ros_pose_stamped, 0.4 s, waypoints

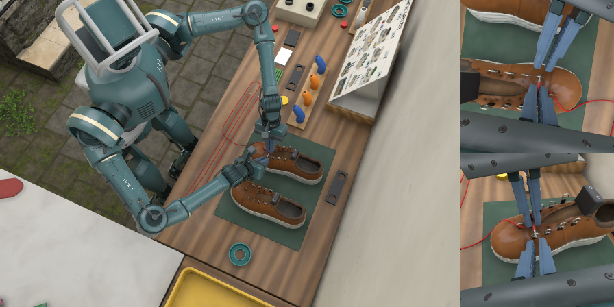R 514 41 81, 28 74 -61, 94 -9 33, 8. L 516 94 87, 19 -32 -93, -97 6 -22, 5. Base. Camera 676 -530 1392, -20 38 -90, 90 43 -2
right_pose: {position: {x: 0.5139, y: 0.0414, z: 0.0808}, orientation: {x: -0.615, y: -0.655, z: -0.406, w: 0.168}}
right_gripper: {position: 0.0078}
left_pose: {position: {x: 0.5165, y: 0.0940, z: 0.0875}, orientation: {x: 0.661, y: -0.726, z: 0.184, w: 0.039}}
left_gripper: {position: 0.0046}
base: {forward: 0.0000, left: 0.0000, turn_left: 0.000}

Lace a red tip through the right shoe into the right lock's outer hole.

right_pose: {position: {x: 0.5168, y: 0.0467, z: 0.0751}, orientation: {x: -0.619, y: -0.650, z: -0.380, w: 0.223}}
right_gripper: {position: 0.0089}
left_pose: {position: {x: 0.5167, y: 0.0830, z: 0.0847}, orientation: {x: 0.661, y: -0.726, z: 0.185, w: 0.039}}
left_gripper: {position: 0.0003}
base: {forward: -0.0003, left: 0.0001, turn_left: 0.000}
